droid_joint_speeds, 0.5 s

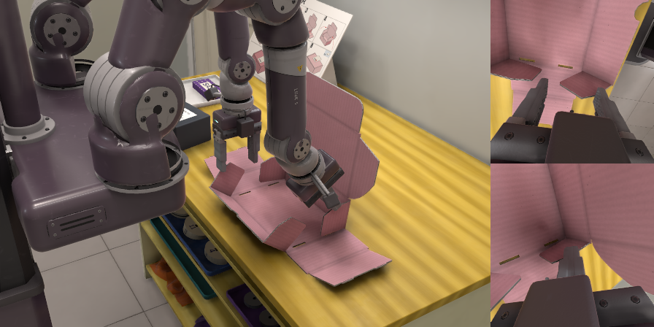R joints -10 25 68 83 0 -31 -81, 464 -117 85, 57 10 -81, 82 -1 57, 0. L joints -13 39 29 106 4 6 -80, 373 113 92, -1 -1 -100, -100 -1 1, 70. Torso joints 789. Base. Camera -151 -862 737, 42 75 -51, 87 -49 -1

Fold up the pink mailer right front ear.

[0.00, 0.00, 0.00, 0.00, 0.00, 0.00, 0.00, 1.00, 0.04, 0.11, -0.10, -0.19, -0.05, 0.19, 0.01, 0.26, 0.000, 0.000, 0.000, 0.000]
